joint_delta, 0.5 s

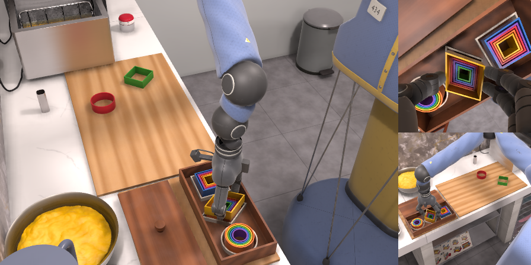R joints 108 3 -117 93 -65 18 -47, 729 128 72, -3 -4 -100, -70 -71 5, 62, tips 0 -43 176, 15 41 178, -15 41 178. Torso joints 642. Base. Camera 1139 753 958, -35 -66 -67, -88 47 0

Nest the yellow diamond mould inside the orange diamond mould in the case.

R498499498502503488504485t500503500i500498500m500498500 B500500500
